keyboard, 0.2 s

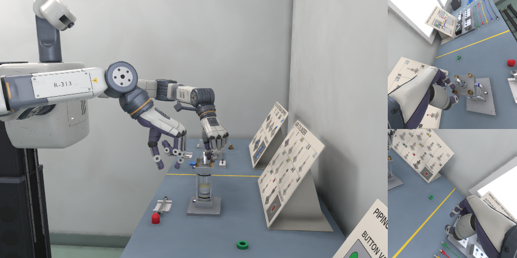R -60 244 785, 0 100 0, 100 0 9, 12, tips 15 28 124, 16 66 126, 7 44 74, -10 40 66, -22 39 60. L 56 342 1167, 0 100 0, -39 0 92, 6, tips 16 -32 124, 16 -62 125, 7 -43 67, -10 -40 60, -22 -40 54. Base. Camera 517, 0 20 98, 100 1 0

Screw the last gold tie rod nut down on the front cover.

L> d1 q17 thumb -1 0 0 middle 0 0 -1
